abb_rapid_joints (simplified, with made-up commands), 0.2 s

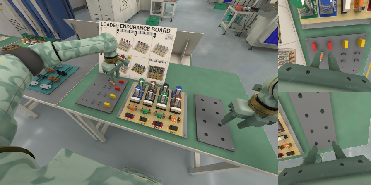R joints 81 62 -76 119 120 -114 94, 418 -284 103, 0 0 -100, 0 -100 0, 49. L joints 91 46 -89 84 118 -103 -38, 546 291 81, 0 0 -100, -95 31 0, 24. Torso joints 323. Base. Head 17 50. Camera 145 23 495, 62 19 -76, 29 -96 0
T_ROB_R: MoveAbsJ [80.5,62.4,-75.7,119.4,120.1,-114.0,93.7], v10, fine, tool0;
T_ROB_R: g_MoveTo 49.0;
T_ROB_L: MoveAbsJ [90.9,46.1,-89.4,84.2,118.2,-103.2,-37.5], v10, fine, tool0;
T_ROB_L: g_MoveTo 23.6;
Set_torso [323.3];
Set_base [0.0,0.0,0.0];
Set_head [17.1,49.7];

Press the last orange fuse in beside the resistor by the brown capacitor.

T_ROB_L: MoveAbsJ [87.2,46.5,-87.5,78.2,114.8,-100.4,-47.7], v300, fine, tool0;
Set_base [0.0,-0.2,0.0];
